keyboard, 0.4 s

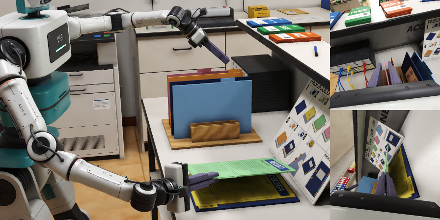R 111 699 1415, 75 13 65, 2 97 -22, 4. L 217 521 2088, 72 69 2, 3 0 -100, 24. Base. Camera 786, -1 33 95, 100 4 0

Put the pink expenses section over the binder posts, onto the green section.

R> f8 x4 L> d30 f35 w4 q4
